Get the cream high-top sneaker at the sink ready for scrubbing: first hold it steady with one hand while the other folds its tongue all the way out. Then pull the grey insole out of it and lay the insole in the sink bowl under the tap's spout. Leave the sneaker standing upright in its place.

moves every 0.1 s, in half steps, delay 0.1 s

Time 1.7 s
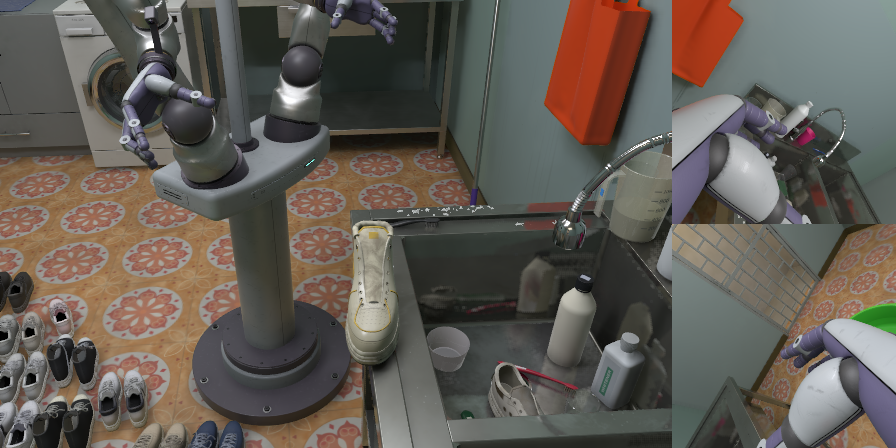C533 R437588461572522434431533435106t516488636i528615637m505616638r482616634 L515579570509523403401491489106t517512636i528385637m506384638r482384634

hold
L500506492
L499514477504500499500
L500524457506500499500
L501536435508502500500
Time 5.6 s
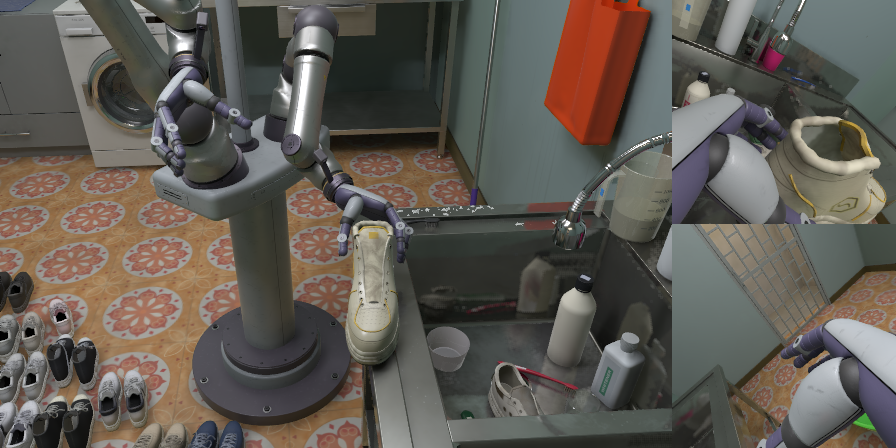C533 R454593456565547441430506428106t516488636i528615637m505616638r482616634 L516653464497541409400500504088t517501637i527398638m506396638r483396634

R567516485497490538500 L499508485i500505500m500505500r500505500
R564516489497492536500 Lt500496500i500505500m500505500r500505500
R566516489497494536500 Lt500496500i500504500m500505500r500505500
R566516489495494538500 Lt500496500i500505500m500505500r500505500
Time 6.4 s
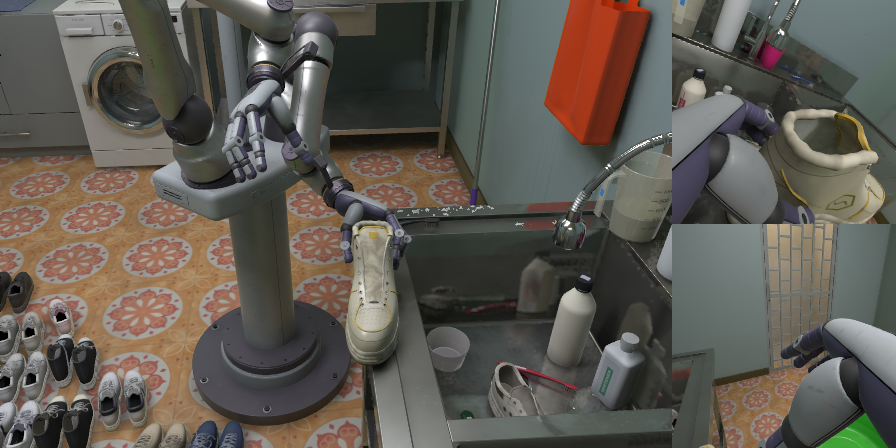C533 R482601452535574443447466423106t516488636i528615637m505616638r482616634 L516654462497541409400500504066t517491637i526409638m505408638r485408634

R566522497493494537500 Lt500496500i500499500m500505500r500505500
R566524499493494537500 Lt500501500m500505500r500505500
R570526500493494537500 Lt500495500i500503500m500502500
R565526501492494535500 Lt501483499i499510500m500504499
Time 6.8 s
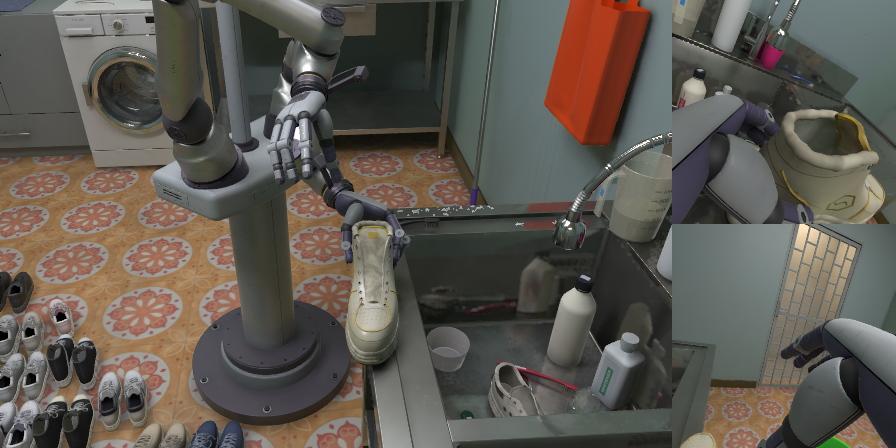C533 R496607452515579440462449423106t516488636i528615637m505616638r482616634 L516654462497541409400500504064t517490637i526409638m505412638r485414634

R565526505492494535500 Lt501471496i499515498m500507498r500504499
R567530506491494537500 Lt502468495i499516498m500509498r500505499
R563534505489494536500 Lt502468494i499518498m500511498
R557538501488494532500 Lt502468494
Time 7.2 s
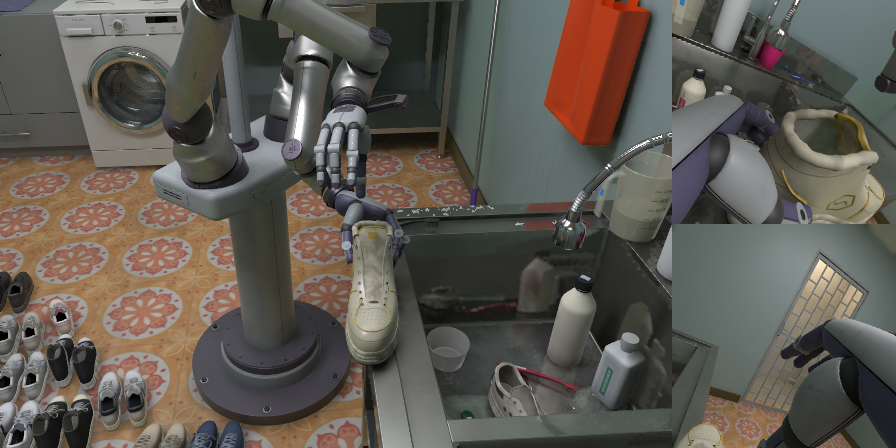C533 R509613453496576435482436426106t516488636i528615637m505616638r482616634 L516654462497541409400500504060t517488637i526411638m506412638r485414634

R536548494493496521500
R516558485
R502554476500498502500
R499544471
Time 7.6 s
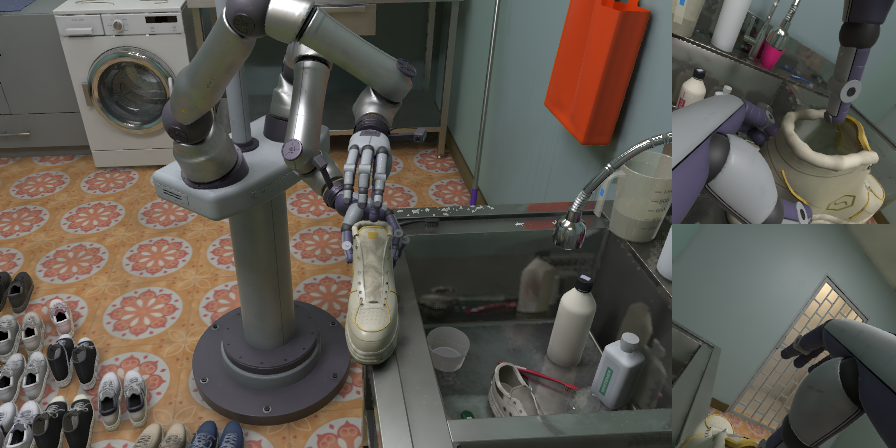C533 R514624450490573433490432428106t516488636i528615637m506616638r482616634 L516654462497541409400500504060t517488637i526411638m506412638r485414634

R497524468
R498508467
R498488467
R499478469
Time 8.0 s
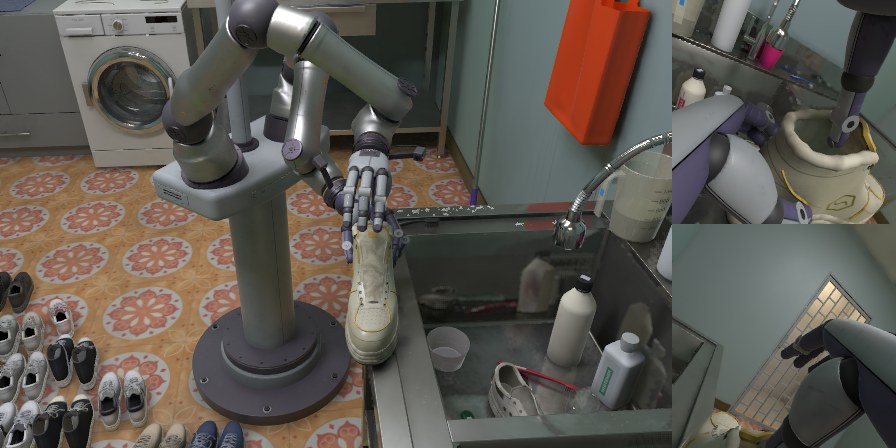C533 R514626443490573433490432427106t516485635i528615637m506616638r482616634 L516654462496541409400500504060t517488637i526411638m506412638r485414634

R499470469498500500500
R498466465t502504501
R498464456
R498464448496500501500t502503501
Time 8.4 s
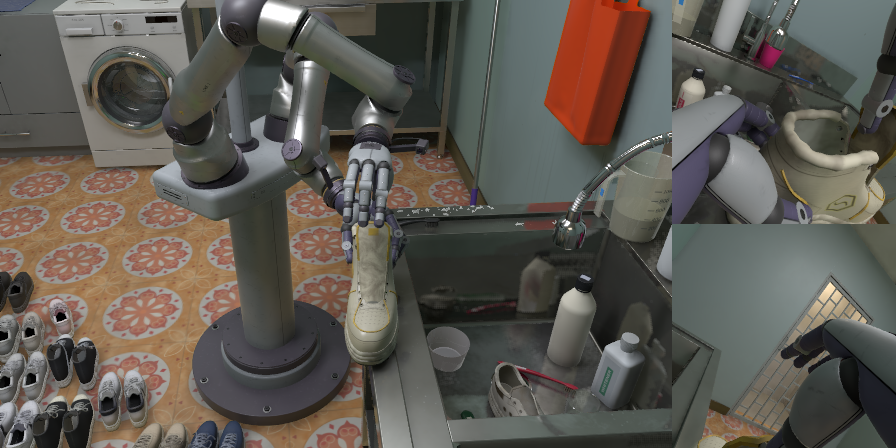C533 R513619435490573433490432427106t516488636i528615637m505616638r482616634 L516654462496541409400500504060t517488637i526411638m505412638r485414634

R499468444
R498474440496500499500t501501501
R497482437496500499500
R497490434496500501500t501500500
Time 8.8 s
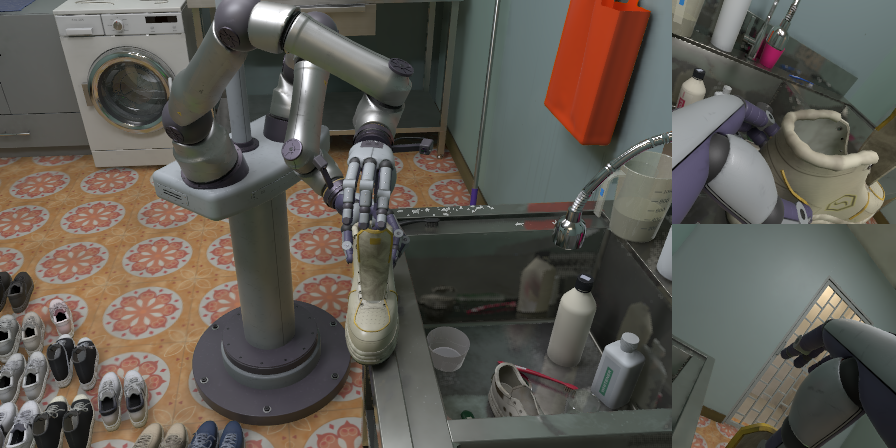C533 R513613422490572431490430429106t517488636i528615637m505616638r482616634 L516654462496541409400500504060t517488637i526411638m505412638r485414634

R497500434496500501500t500499500
R497508434496500499500t499499500
R497518437496500499500
R497524444
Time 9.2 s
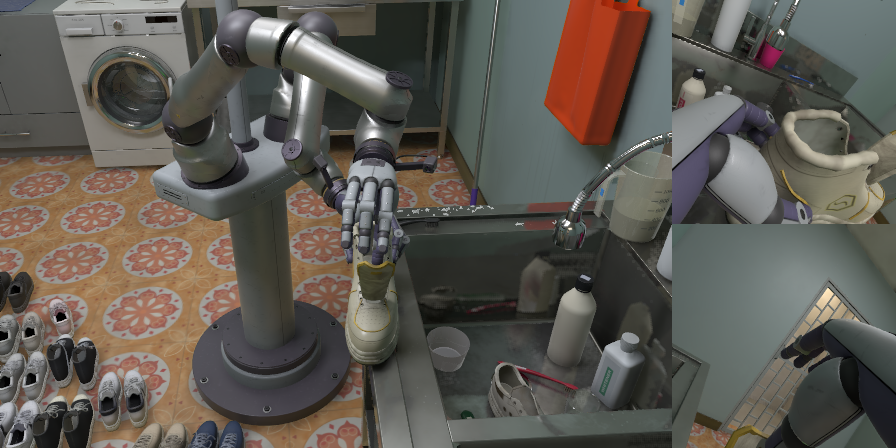C533 R512614408489570429490429431106t517487635i528615637m506616638r482616634 L516654462497541409400500504060t517488637i526411638m505412638r485414634

R499528452
R498530458
R499528469
R499524477
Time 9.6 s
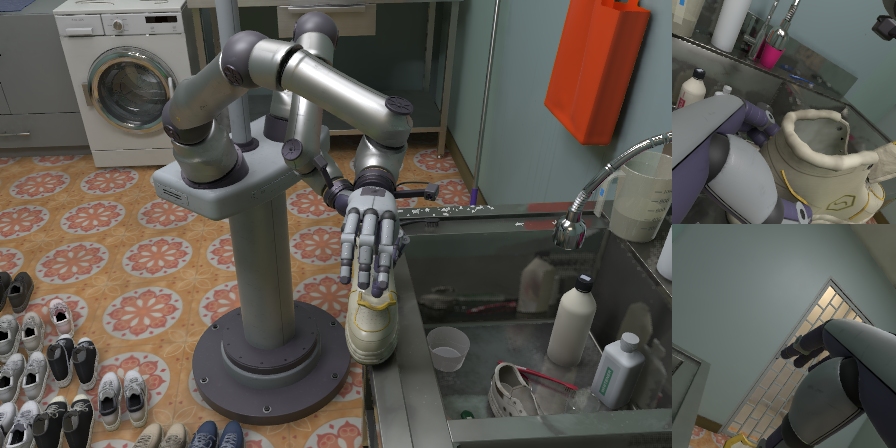C533 R512620399490570429490428431106t517487635i528615637m506616638r482616634 L516654462497541409400500504060t517488637i526411638m506412638r485414634

R498520481
R497518485
R500512492
hold
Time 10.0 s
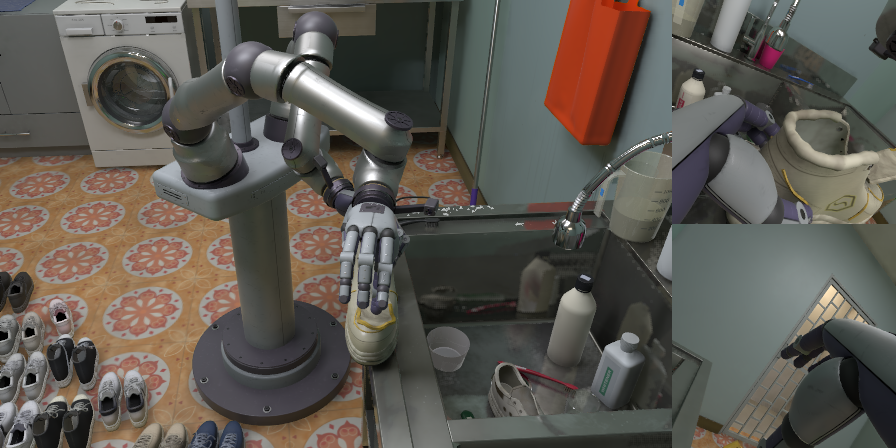C533 R512623396490570429490428431106t516487635i528615637m505616638r482616634 L516654462496541409400501504060t517488637i526411638m506413638r485414634

hold
hold
Rt502501501
hold
Rt503501501
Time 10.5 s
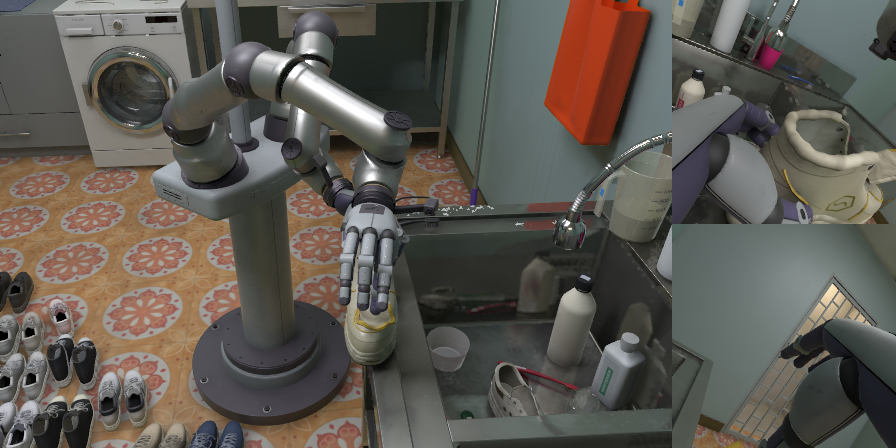C533 R512623396490570430490429430106t515487635i528615637m505616638r482616634 L516653462496541409400501504060t517488637i526411638m505413638r485414633

hold
hold
Rt503501501
R501500502t502506502i499495501m500494500r500495500
R502488511t501511501i499489501m500489500r501489500
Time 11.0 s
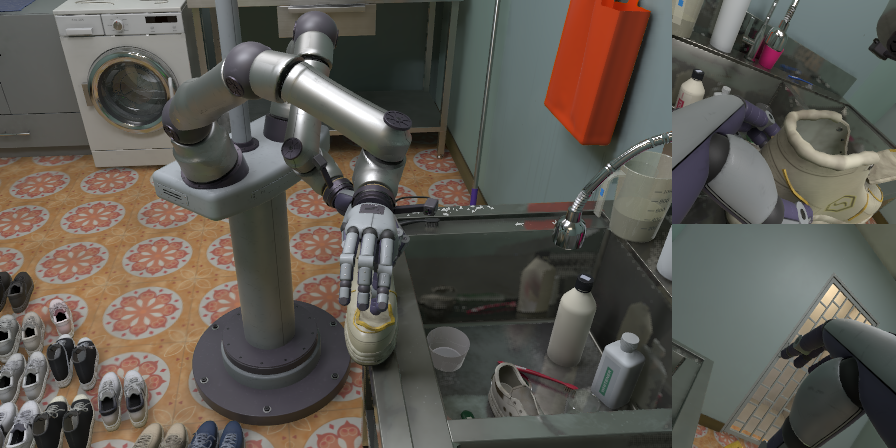C533 R512623396490570430490429430106t516487635i528614637m505616638r482616634 L516654462496541409400501504060t517488637i526411638m506413638r485414633

R504470526t501506501i499494500m500490500r501490500
R504452544502500500500t500503500i500497500m500495500r500495500
R503460556510502500500t500499500i500501500m500500499r500498500
R503490563523504499500t500506501i500497501m500499500
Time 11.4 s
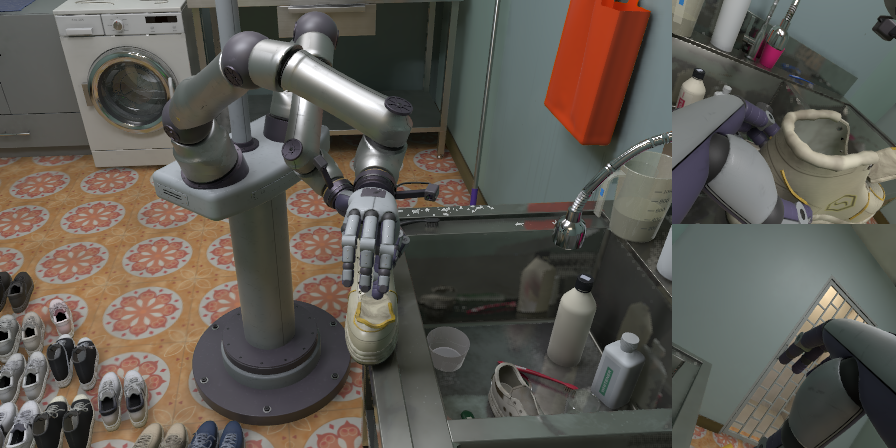C533 R512616403490571430490430430094t517496637i528606638m505605638r483605634 L516654462496541409400500504060t517488637i526411638m506413638r485414634

R505512567533504498500t500501500i500499500
R505518567535504498500t500502500m500498500
R503518564535504498500t500510501i500495500m500496500
R503518566535504498500t500500499i500500499m500499500
